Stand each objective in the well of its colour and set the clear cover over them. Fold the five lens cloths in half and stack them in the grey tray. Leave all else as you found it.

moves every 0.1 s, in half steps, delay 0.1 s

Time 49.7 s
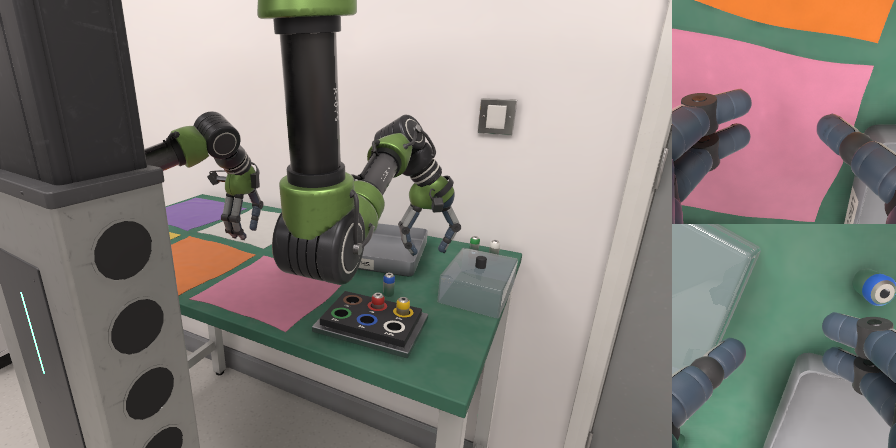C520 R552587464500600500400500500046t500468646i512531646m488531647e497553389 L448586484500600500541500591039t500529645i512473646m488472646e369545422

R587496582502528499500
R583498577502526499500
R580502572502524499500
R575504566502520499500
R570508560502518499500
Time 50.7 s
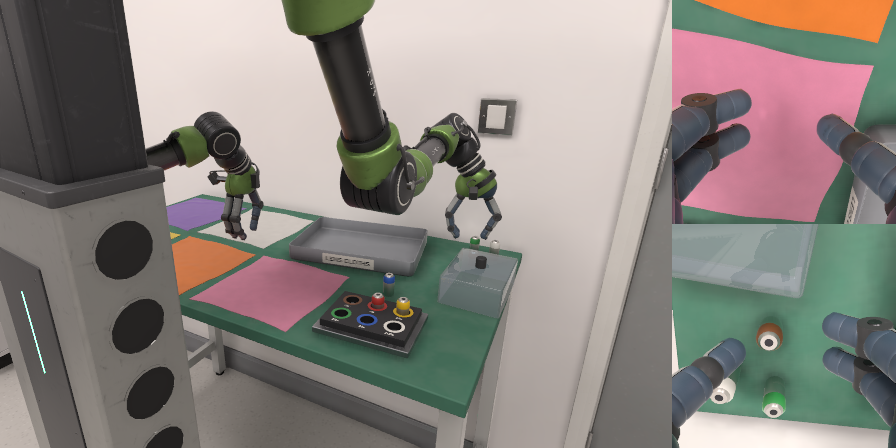C520 R582591490500600499404500528046t500468646i512531646m488531647e519540422 L448586484500600500541500591039t500529645i512473646m488472646e369545422

R526510517502504499500
R517506512
hold
hold
hold
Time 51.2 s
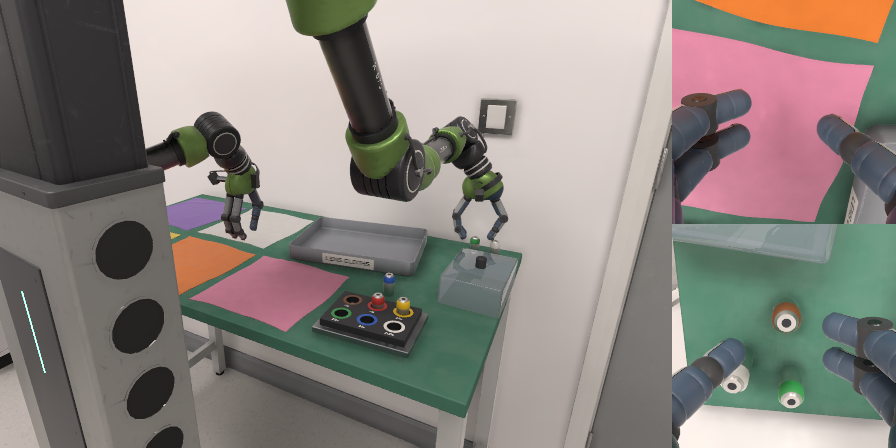C520 R585592493500600500404500529046t500468646i512531646m488531647e522537425 L448586484500600500541500591039t500529645i512473646m488472646e369545422

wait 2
R500514500
R501528502
R501542504
R500548503
R500548503
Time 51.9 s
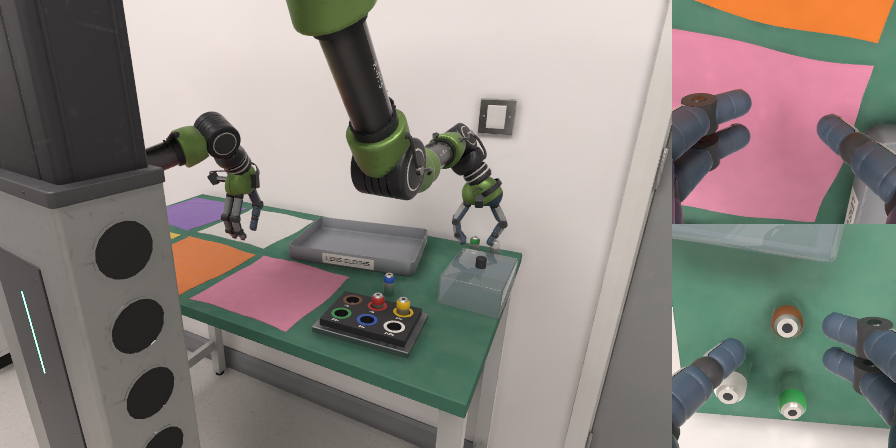C520 R586598493500600500404500529046t500468646i512531646m488531647e522536426 L448586484500600500541500591039t500529645i512473646m488472646e369545422

R499544498
R499534498
R499526498
R499514498
hold
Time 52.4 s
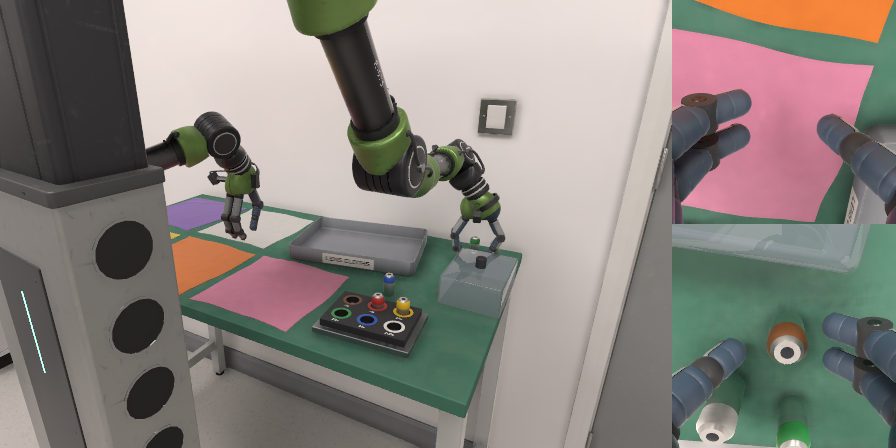C520 R586606494500600500404500529046t500468646i512531646m488531647e523536427 L448586484500600500541500591039t500529645i512473646m488472646e369545422

hold
R499500498
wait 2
Rt500505500i500495500m500495500
hold
Rt500505500i500495500m500495500
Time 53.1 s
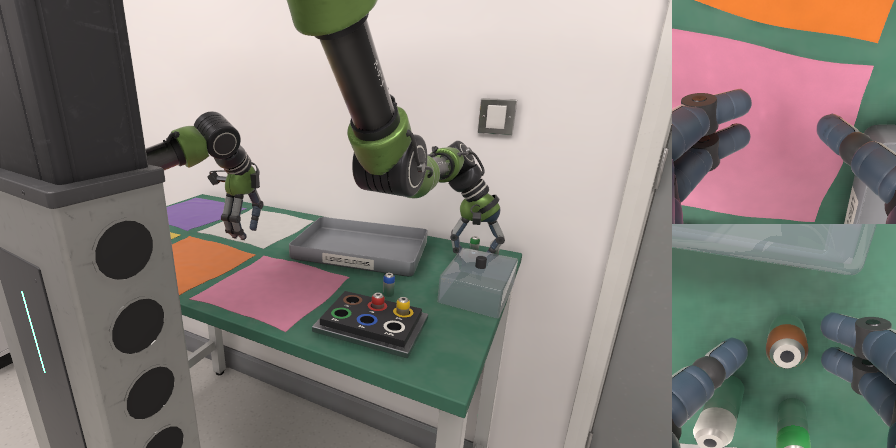C520 R586606494500600500404500529039t500471646i512528646m488528647e523536427 L448586484500600500541500591039t500529645i512473646m488472646e369545422

Rt500505500i500495500m500495500
Rt500505500i500495500m500495500
Rt500505500i500495500m500495500
Rt500505500i500495500m500495500
Rt500505500i500495500m500495500
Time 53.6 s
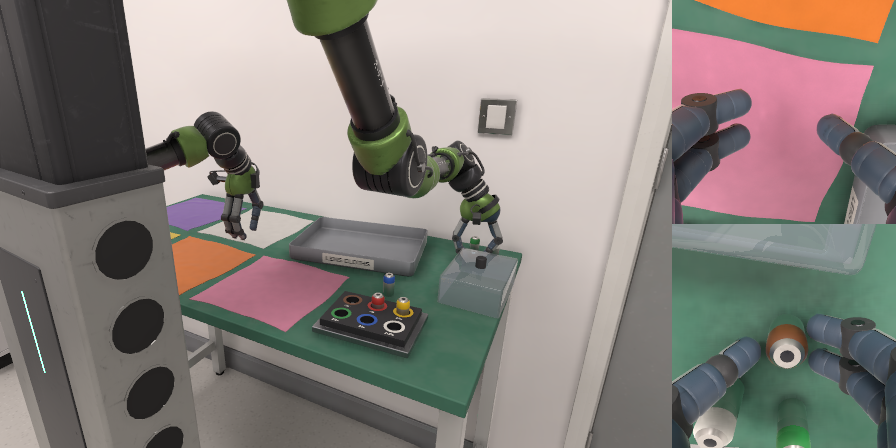C520 R586606494500600500404500529025t500479646i512521646m488521647e523536427 L448586484500600500541500591039t500529645i512473646m488472646e369545422

Rt500505500i500495500m500495500
Rt500505500i500495500m500495500
Rt500503500i500500499m500495500
Rt500500499i500501500m500495500
Rt500504498i500496499m500498499
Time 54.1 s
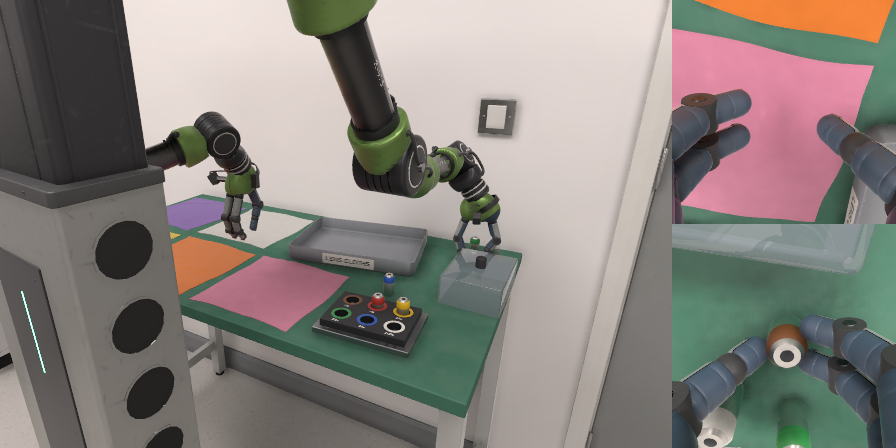C520 R586606494500600500404500529017t500482646i512519647m488515647e523536427 L448586484500600500541500591039t500529645i512473646m488472646e369545422

Rt500509497i500492498m500495498
Rt500511496i500491497m500494497
hold
Rt500509497
hold
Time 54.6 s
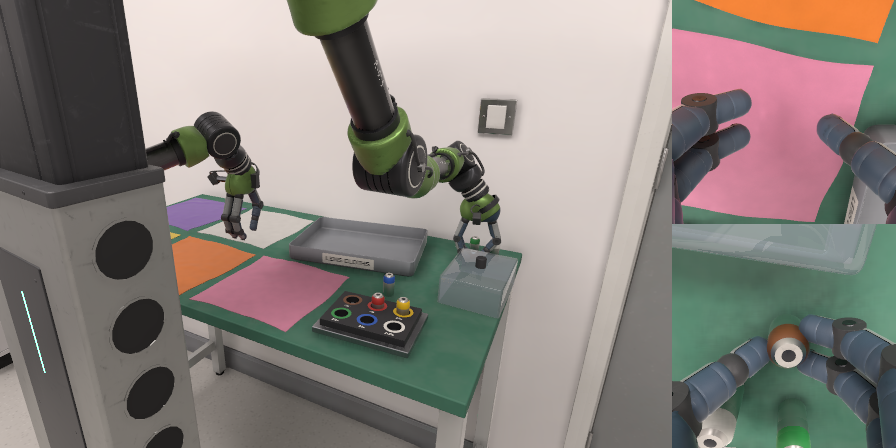C520 R586606494500600500404500529014t500484645i512517647m488514646e523536427 L448586484500600500541500591039t500529645i512473646m488472646e369545422

Ri500491497
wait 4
R499496498
hold
hold
hold
R499482498
R499464498
R499440498
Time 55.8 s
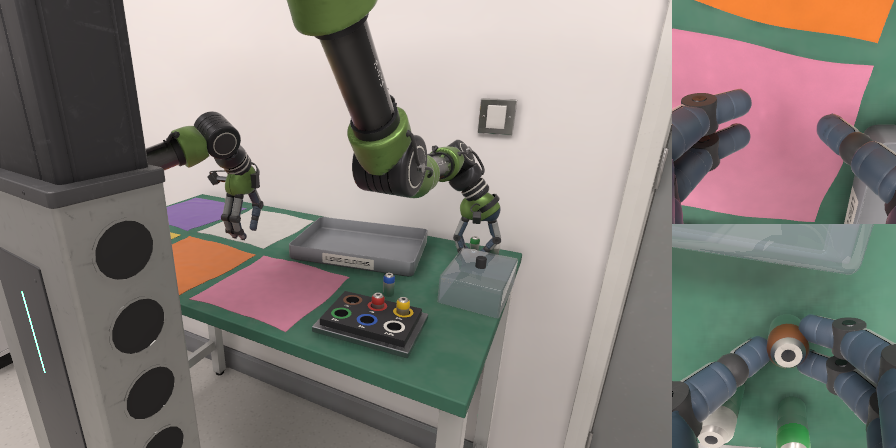C520 R586604494500600500404500529014t500484645i512517647m488514646e522536427 L448586484500600500541500591039t500529645i512473646m488472646e369545422

R496426495
R481418489500498500500t500510497i500490497m500493498
R461418480500494500500t500511496i500489497m500492497
R433440466500488500500t500512495i500488496m500491496
R410464454500484500500
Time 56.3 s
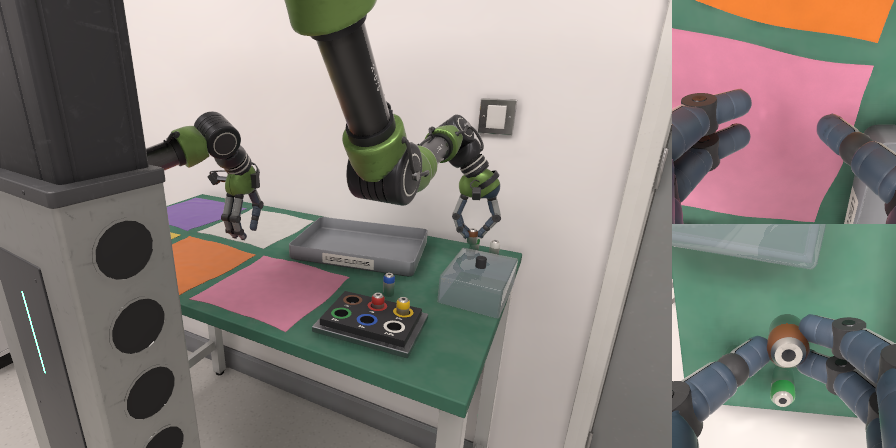C520 R581588491501600500404500527014t500484645i512517647m488514646e518540422 L448586484500600499541500591039t500529645i512473646m488472646e369545422

R396486442498480501500
R391494438498478501500
R393498434498476501500
R394500430498474501500
R396500426498474501500
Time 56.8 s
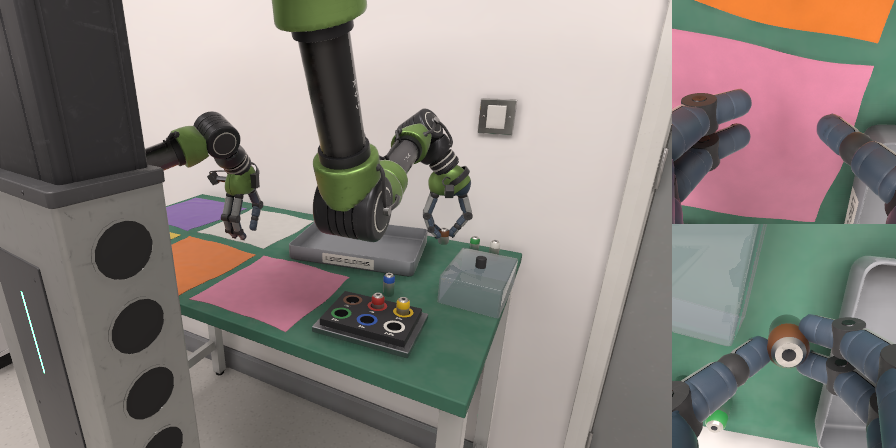C520 R559587479501600500401501511014t500485645i512517647m488514646e504550404 L448586484500600499541500591039t500529645i512473646m488472646e369545422

R398500425501472502500
R400500424501472502500
R400500424500472500500
R400500424498472501500
R401500425498472501500
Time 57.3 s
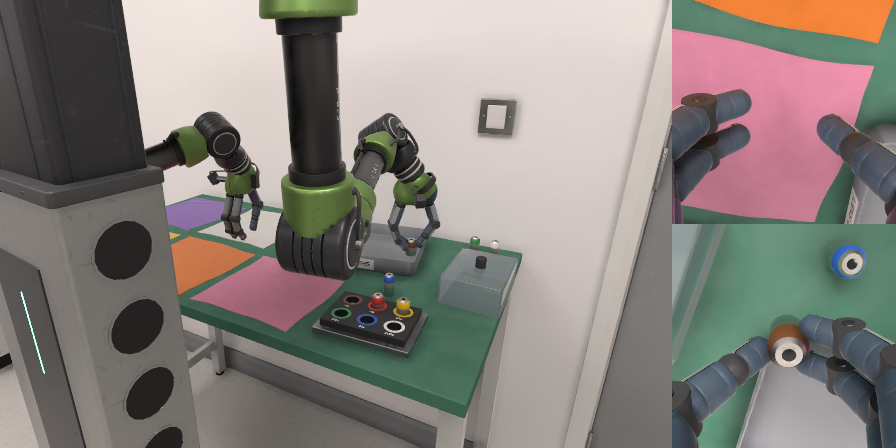C520 R537587463501600500400501491014t500485645i512517647m488514646e493553382 L448586484500600499541500591039t500529645i512473646m488472646e369545422

R405500427498474501500
R409500429498474501500
R417502436500476503500
R425506440500480503500
R435514447501484502500
